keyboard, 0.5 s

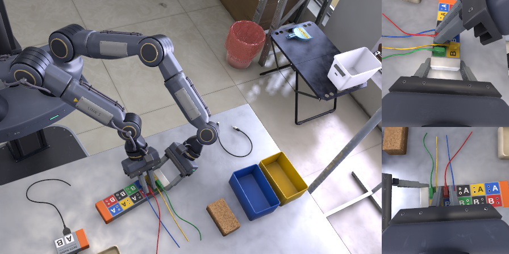R 47 1183 567, 34 82 -47, -81 0 -59, 17. L 89 1213 616, -59 68 -43, -59 0 81, 70. Camera 1236, 13 82 56, 99 -15 0

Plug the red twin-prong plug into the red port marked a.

R> r18 w4 z6 L> x10
